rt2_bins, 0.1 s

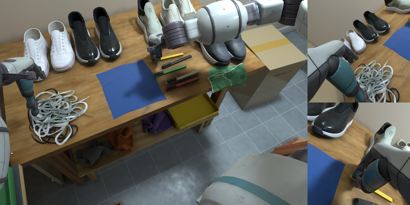R 772 -138 787, 5 -1 -100, 96 -28 5, 6, tips 22 44 153, 30 71 154, 6 71 155. L 729 370 963, 0 1 -100, -90 43 1, 119, tips 22 14 152, 30 -130 154, 6 -130 154. Base. Camera 196 320 1495, 44 -35 -83, -60 -80 1

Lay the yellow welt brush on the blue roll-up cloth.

0 127 129 132 128 128 128 255 128 128 128 128 128 128 128 128 128 128 128 128 128 128 128 0 128 128 128 128 128 128 128 128 128 128 128 128
